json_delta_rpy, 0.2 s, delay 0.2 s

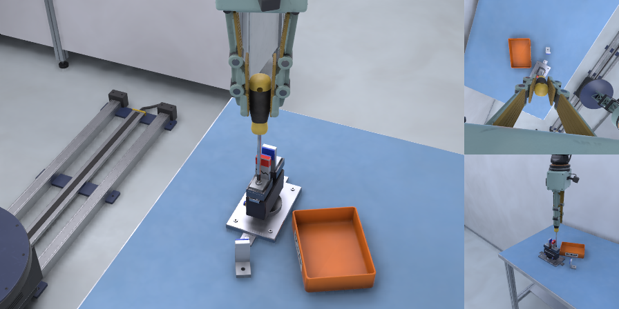R 956 -44 270, 0 0 -100, -94 -34 0, 30. Camera 1259 -827 881, -31 69 -65, 92 40 -1

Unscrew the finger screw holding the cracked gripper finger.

{"arm": {"position": {"x": -1.8, "y": 0.9, "z": 0.4}, "rotation": {"roll": 0.3, "pitch": 0.1, "yaw": -17.3}, "grip": 0.00}}
